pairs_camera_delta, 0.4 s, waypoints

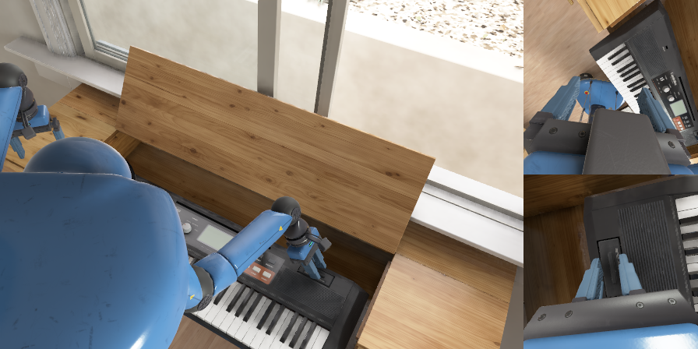R 153 262 1260, 41 76 50, -50 65 -57, 28. L -578 -69 1201, -1 65 76, 96 -20 19, 94. Camera 1231, 1 -65 -76

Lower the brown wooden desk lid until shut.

R: position x=-25 y=-71 z=-23 rotation rx=+7.1 ry=-2.2 rz=+0.2 grip=+26 | L: position x=-1 y=+0 z=-1 rotation rx=+0.1 ry=+0.0 rz=+0.0
